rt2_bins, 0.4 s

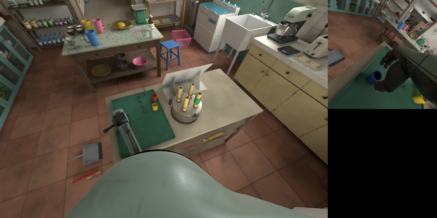R 592 227 872, 6 2 -100, 93 37 7, 62, tips 19 16 149, 31 97 150, 8 97 150, -13 49 80. Base. Head -9 54. Camera 102 -12 1653, 58 -10 -81, -16 -99 0

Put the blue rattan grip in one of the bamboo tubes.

0 128 127 111 128 128 128 144 128 133 128 128 124 128 128 124 128 128 128 128 128 128 128 128 128
